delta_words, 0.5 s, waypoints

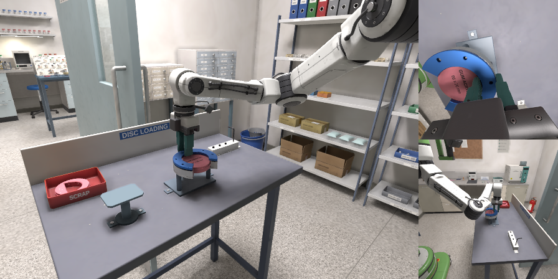R -75 327 743, 0 100 0, -65 0 76, 29. Base. Camera 441, 1 36 93, 100 -2 0

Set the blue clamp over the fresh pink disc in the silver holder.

R down 5 open 11 B500500500
